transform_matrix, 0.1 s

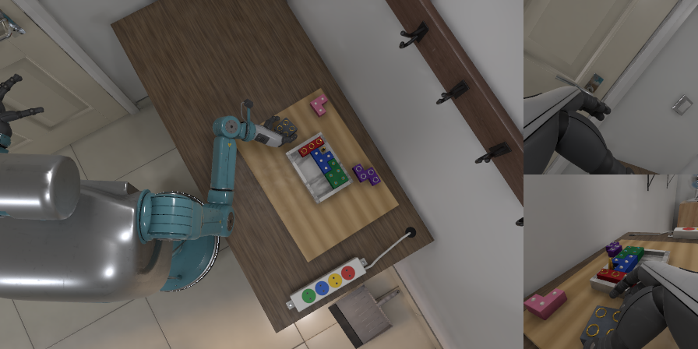R 383 -511 55, 54 -52 -66, -70 -71 0, 46, tips 15 5 124, 15 88 125, 7 44 74. L 401 237 255, 64 -76 -13, -77 -63 -7, 96, tips 15 12 123, 21 -106 124, 4 -106 125. Camera 4 -452 1371, 16 1 -99, 3 -100 -1
right matrix: 0.469 -0.702 0.536 0.383 -0.466 -0.712 -0.524 -0.511 0.750 -0.004 -0.661 0.055; gripper: 0.046; thumb: 0.015 0.005 0.124; index: 0.015 0.088 0.125; middle: 0.007 0.044 0.074
left matrix: 0.033 -0.771 0.636 0.401 -0.144 -0.634 -0.760 0.237 0.989 -0.067 -0.132 0.255; gripper: 0.096; thumb: 0.015 0.012 0.123; index: 0.021 -0.106 0.124; middle: 0.004 -0.106 0.125

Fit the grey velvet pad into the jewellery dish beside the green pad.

right matrix: 0.470 -0.701 0.536 0.383 -0.467 -0.713 -0.523 -0.511 0.749 -0.004 -0.663 0.043; gripper: 0.041; thumb: 0.015 0.007 0.124; index: 0.015 0.086 0.125
left matrix: 0.033 -0.772 0.635 0.401 -0.144 -0.633 -0.761 0.237 0.989 -0.067 -0.132 0.255
